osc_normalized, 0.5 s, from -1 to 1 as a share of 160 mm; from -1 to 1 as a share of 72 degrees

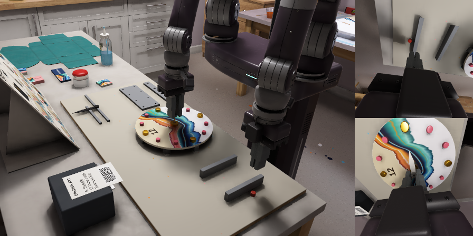R 390 3 83, 1 0 -100, -100 3 -1, 15. L 365 318 94, 1 0 -100, 0 -100 0, 3. Base. Camera 862 685 562, -50 -70 -51, -83 56 3

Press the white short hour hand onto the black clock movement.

[0.001, -0.001, -0.059, 0.000, 0.000, 0.000, 0.82, 0.000, 0.000, 0.000, 0.000, 0.000, 0.000, 0.87, 0.000, 0.000, 0.000]
